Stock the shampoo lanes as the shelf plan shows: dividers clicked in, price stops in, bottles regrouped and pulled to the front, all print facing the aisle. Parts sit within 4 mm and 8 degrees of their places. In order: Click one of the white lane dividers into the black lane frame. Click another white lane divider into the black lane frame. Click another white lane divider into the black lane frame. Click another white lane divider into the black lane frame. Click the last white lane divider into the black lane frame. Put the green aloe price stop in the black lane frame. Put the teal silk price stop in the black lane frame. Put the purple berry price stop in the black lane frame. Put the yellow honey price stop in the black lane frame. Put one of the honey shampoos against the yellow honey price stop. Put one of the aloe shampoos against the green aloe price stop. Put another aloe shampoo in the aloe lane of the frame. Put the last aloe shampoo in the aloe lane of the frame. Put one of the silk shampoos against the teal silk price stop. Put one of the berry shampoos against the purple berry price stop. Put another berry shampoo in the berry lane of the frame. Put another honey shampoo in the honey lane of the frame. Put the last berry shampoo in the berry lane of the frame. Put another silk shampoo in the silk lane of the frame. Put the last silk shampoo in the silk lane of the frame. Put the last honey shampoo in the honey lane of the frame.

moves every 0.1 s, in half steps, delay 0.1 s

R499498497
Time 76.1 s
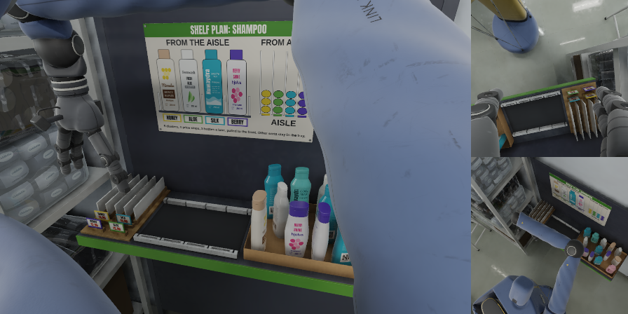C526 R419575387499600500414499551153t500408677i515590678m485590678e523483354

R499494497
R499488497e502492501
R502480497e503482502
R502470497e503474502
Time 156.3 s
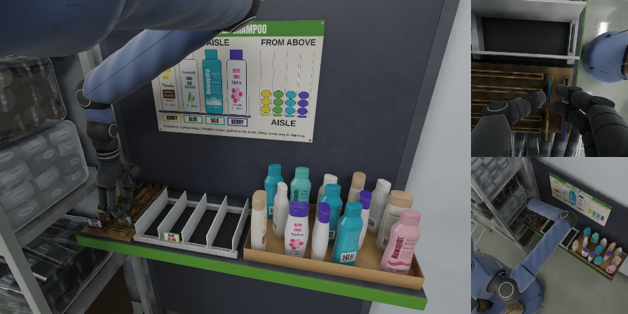C526 R408634429500600500475500403011t500483676i515517678m485516678e495492399

R498514499
R498502499
hold
hold
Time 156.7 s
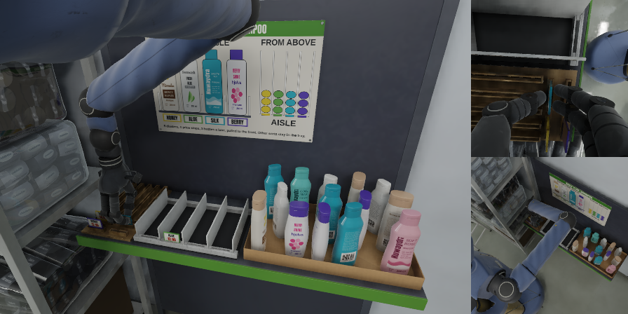C526 R408638429500600500475500403011t500483676i515517678m485516678e495494399

Rt500503500i500497500m500496500
Rt500504500i500496500m500495500
Rm500495500
Rt500504500i500496500m500495500
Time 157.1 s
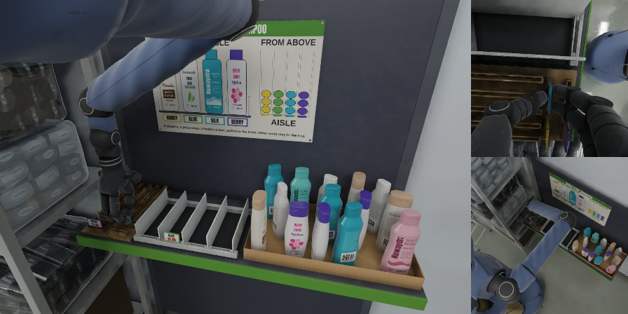C526 R408638429500600500475500403006t500486676i515514678m485513678e495494399

Rt500504500i500496500m500495500
Rt500499500i500496500m500499499
Rt500501500i500499500m500498499
Rt500511495i500493497m500491496
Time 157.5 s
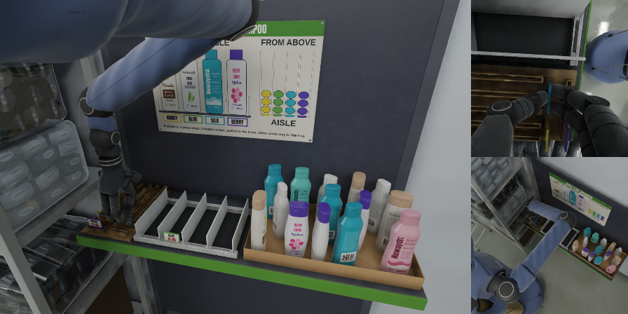C526 R408638429500600500475500403002t500486677i515511678m485511678e495494399

Rt500522489i500486493m500483492
Rt500528484i500479490m500477489
Ri500480490
Rm500477489
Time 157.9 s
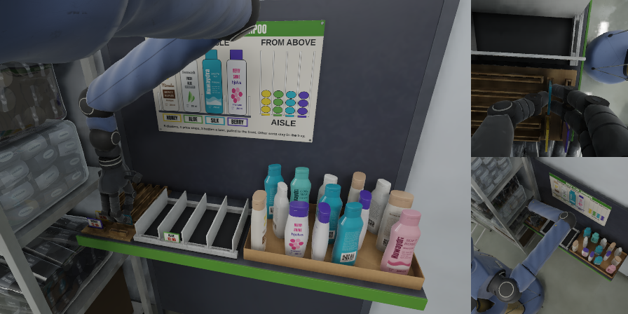C526 R408638429500600500475500403000t500489675i515510677m485510678e495494399

hold
R498494499
R498476499e503480499
R498456499
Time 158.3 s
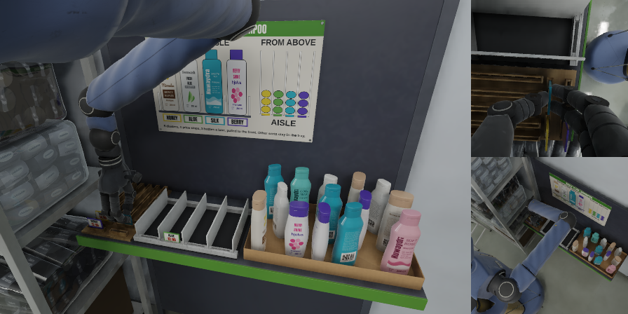C526 R408637429500600500475500403000t500489675i515510677m485509678e495494399

R497432498
R502424494
R525434487
R550456477
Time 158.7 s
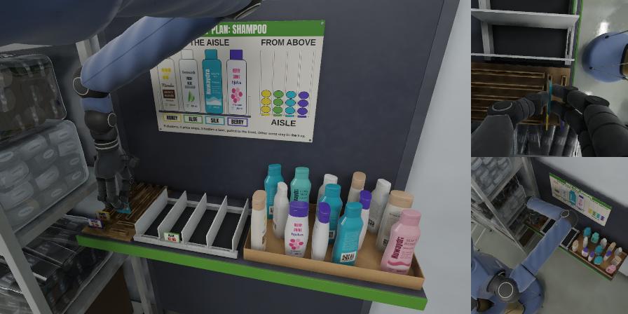C526 R409623429500600500475500403000t500489675i515510677m485509678e497485398

R579478465497500501500e579480469
R600492457e597484459
R608498452497498501500e601490452
R605496453e599490449
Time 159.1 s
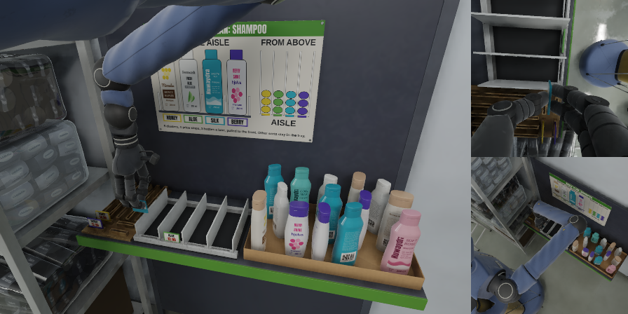C526 R428619421499600500475500403000t500489675i515510677m485509678e514479391

R606500451496500500500e596492445
R604496455e591492442
R604500455e589492438
R597504455497500501500
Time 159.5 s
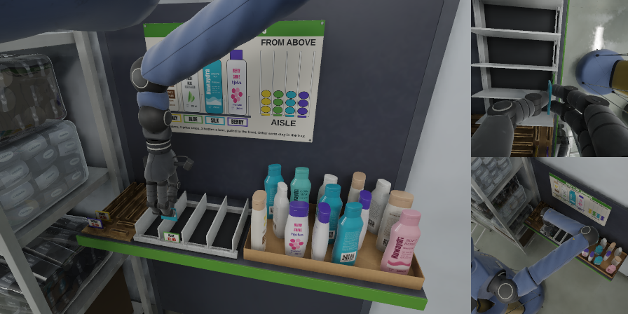C526 R452619411499600498476498403000t500489675i515510677m485509678e535476379

R573522466
R547544478
R521552489
R504548498
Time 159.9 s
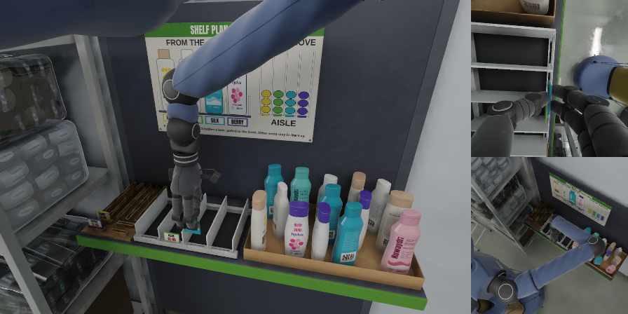C526 R467626405499600497476497403000t500489675i515510677m485509678e549479369

R497530498e494520506
R498508499
hold
hold
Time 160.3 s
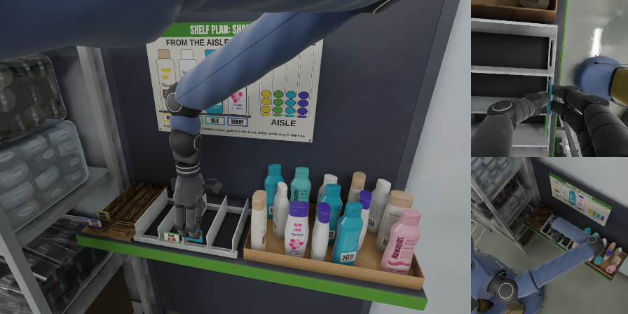C526 R467632405499600497476497403000t500489675i515510677m485509678e548484369

hold
hold
R498504499498498499500
R502508497498496499500
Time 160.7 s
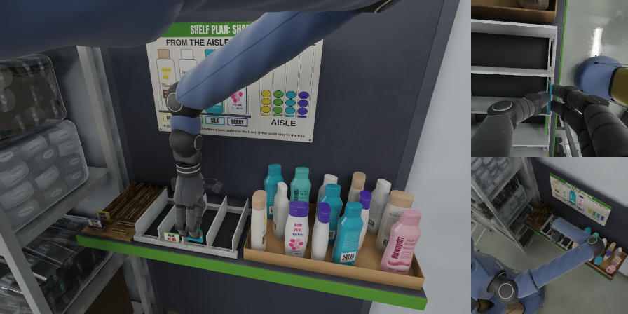C526 R467632404499600497476497403000t500489675i515510677m485509678e548483369

R502510497e505518496
R499510497e509528494
R498510496
R497510498501500498500t500525486i500479489
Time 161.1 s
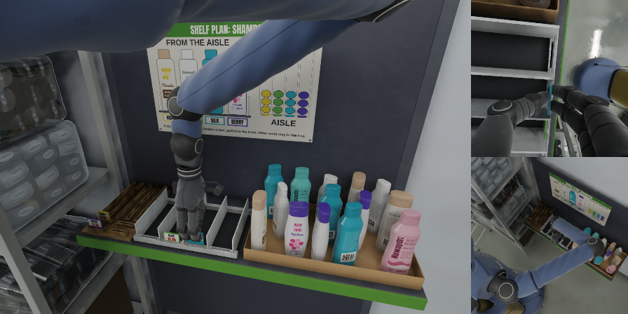C526 R468635404499600496477496403000t500489675i515510677m485509678e549487369

R497510498e507534493
R497512498e511532490
R500516500
R499516502
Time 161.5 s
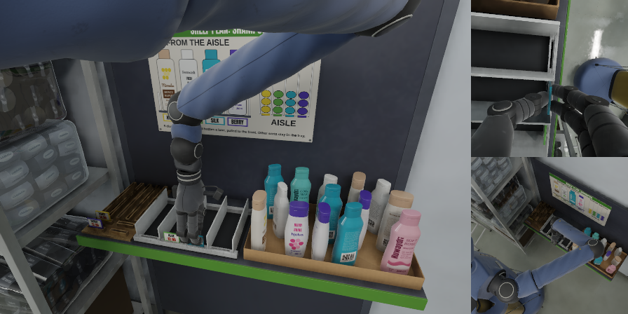C526 R468637404500600497477497403000t500489675i515510677m485509678e549492368

hold
R497500501
hold
hold
Rt500513494i500489495m500488495
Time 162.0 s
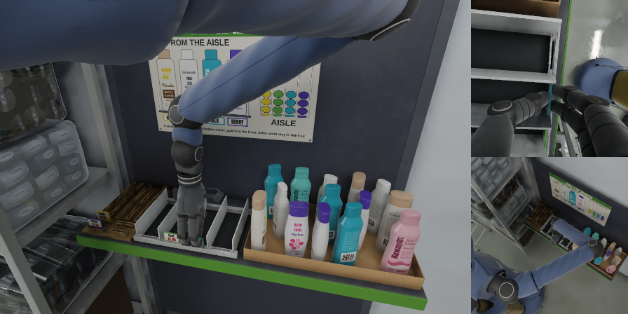C526 R468639404500600496477496403000t500490675i515510677m485509678e549493369

Rt500499500i500499500m500499500
R497498501t500498500i500501500m500501500
Rt500497500i500502500m500502500
Rt500497500i500504500m500504500
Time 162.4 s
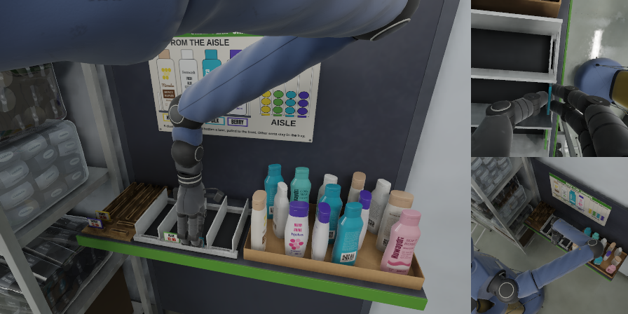C526 R468639405500600497477497403002t500487676i515511678m485511678e549493369

hold
Rt500499500
Rt500499500m500503500
Rt500499500i500501500
Rt500498501i500501500
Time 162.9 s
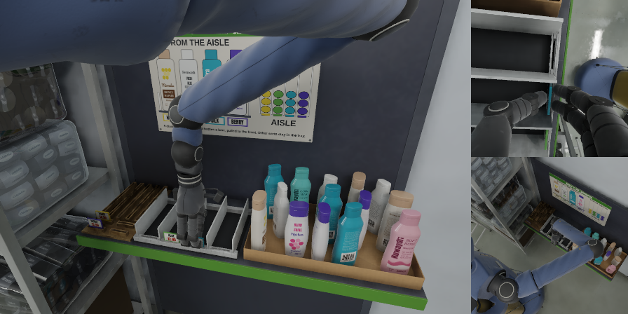C526 R468639405500600497477497403008t500485676i515515678m485515678e549493369

R498496499i500501500
R498494499
R494482498t500499500
R491462499i500501500
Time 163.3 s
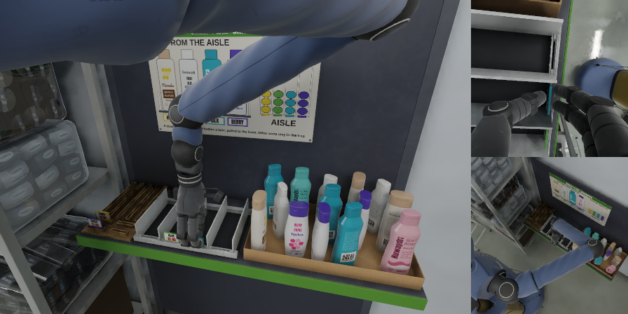C526 R468639405500600497477497403011t500483677i515516678m485516678e549493369

R471448505
R438444513499500497500
R408456522499500494500e425480564
R389478527500500493500e401492575
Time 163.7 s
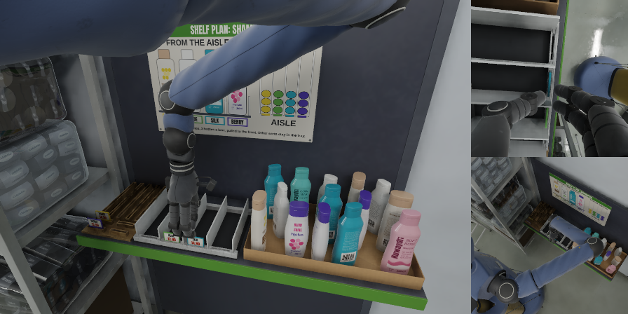C526 R461629406500600497477497403012t500482676i515516678m485516678e545488372

R378492529500502493500e388506576
R377498531500502493500e384512571
R379500528502500494500e382516563
R379496528502500494500e378514555
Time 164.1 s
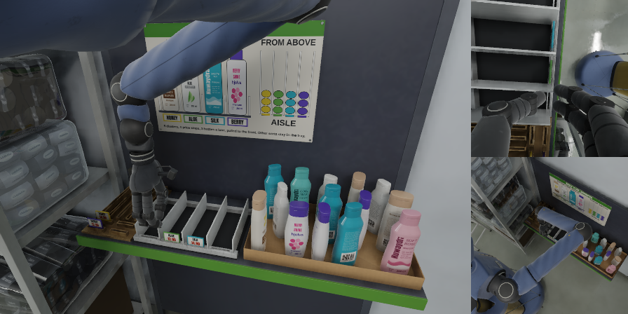C526 R436627413505600496476498403012t500482676i515517678m485516678e521488388

R380496529502502494500e378514548
R377500527502502494500e375518542
R379502528502500494500e372516535
R379498530502500494500e369512528
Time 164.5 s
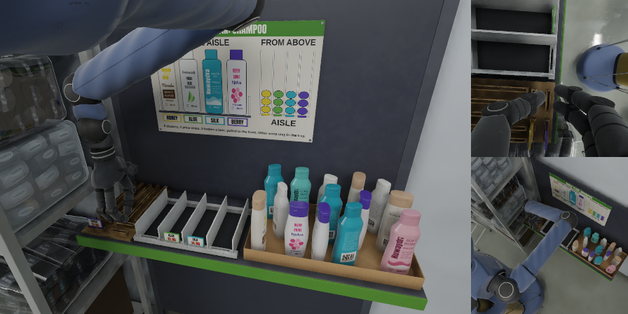C526 R410627419510599496475499403012t500482676i515517678m485516678e493491399

R395504524e380502521
R422514515502500497500e400488513
R455508512e434484508
R482504503
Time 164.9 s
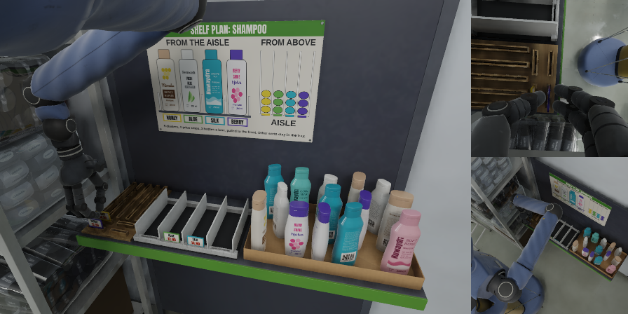C526 R388629425513599496475500403012t500482676i515517678m485516678e467490404

hold
R501496498
R499496497500500500500
hold
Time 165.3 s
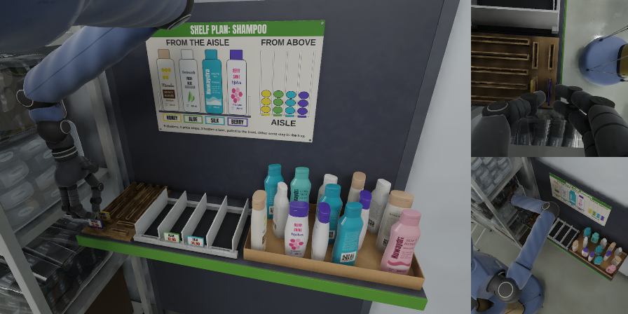C526 R386629425513599497475500403012t500482676i515517678m485516678e464489404

R498508499
R500528500
R501536498
R501532498
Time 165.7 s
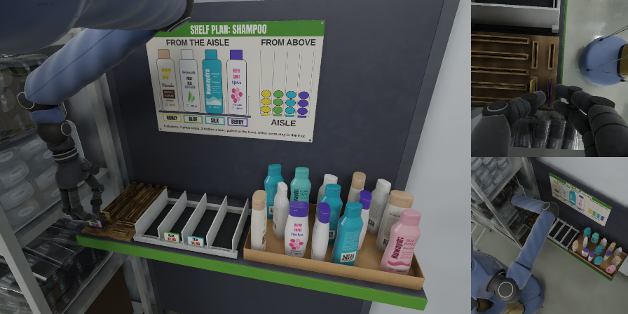C526 R386632425514599497475500403012t500482676i515517678m485516678e463491404

R499520497
hold
hold
R498498499
